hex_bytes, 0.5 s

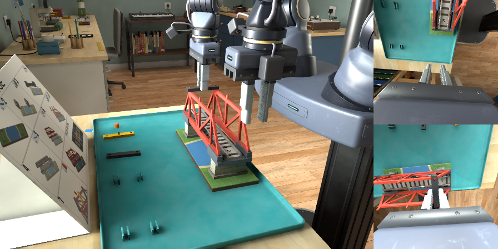R 47 264 833, 0 100 0, -29 0 96, 15. L 124 219 515, 0 100 0, 96 1 29, 22. Base. Camera 444, 0 42 91, 100 -1 0

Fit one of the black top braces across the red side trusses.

800800800800800800B63800800800800800800CBF800800800
